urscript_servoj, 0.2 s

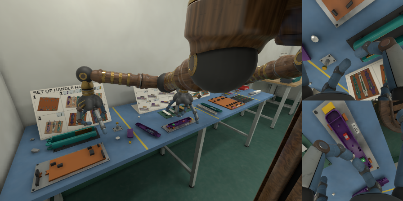R joints 35 69 -95 116 68 -96 -31, 552 -42 874, 0 -1 -100, -39 92 -1, 6, tips 0 -13 162, 121 0 174, 0 12 162, -122 0 174. L joints -21 69 85 101 -70 -99 -147, 621 520 908, 0 0 -100, -34 94 0, 18, tips 0 19 163, 146 0 157, 0 -19 163, -142 0 161. Torso joints 325. Base. Camera -125 494 1339, 84 -38 -39, -40 -91 2
servoj([0.6024, 1.1981, -1.6533, 2.0251, 1.1920, -1.6693, -0.5491]) # right
rq_move(248) # right
set_thumb([0.000, -0.013, 0.162]) # right
set_index([0.121, 0.000, 0.174]) # right
set_middle([0.000, 0.012, 0.162]) # right
set_ring([-0.122, 0.000, 0.174]) # right
servoj([-0.3716, 1.2012, 1.4777, 1.7606, -1.2160, -1.7208, -2.5659]) # left
rq_move(231) # left
set_thumb([0.000, 0.019, 0.163]) # left
set_index([0.146, 0.000, 0.157]) # left
set_middle([0.000, -0.019, 0.163]) # left
set_ring([-0.142, 0.000, 0.161]) # left
set_torso([0.325])
set_base([0.000, 0.000, 0.0000])

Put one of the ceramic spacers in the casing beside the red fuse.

servoj([0.6086, 1.1797, -1.6731, 2.0192, 1.1674, -1.6479, -0.5628]) # right
rq_move(255) # right
set_thumb([0.000, -0.011, 0.161]) # right
set_middle([0.000, 0.009, 0.160]) # right
set_ring([-0.146, 0.000, 0.157]) # left
set_base([0.000, 0.000, 0.0001])
